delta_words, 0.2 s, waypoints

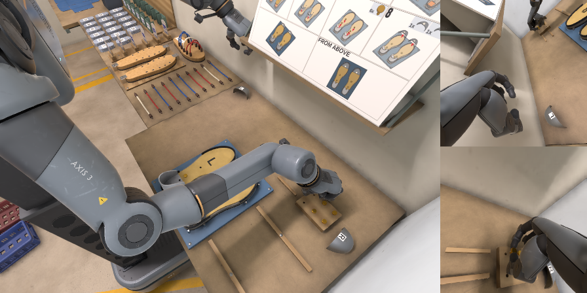R 240 634 303, 0 100 0, 100 0 6, 1, tips 17 32 107, 25 56 109, 6 44 67, -13 41 60. L 55 473 796, 15 98 15, -80 3 60, 12, tips 17 -26 107, 26 -66 109, 6 -44 75, -13 -40 66. Base. Camera 1529, -5 79 60, 100 6 0

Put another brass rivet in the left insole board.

R left 29 up 17 away 3 ccw 2 close 1t501502499i500497499m500500500r500500500 L right 0 open 1t500500500i500500500m500500500r500500500 B500500500
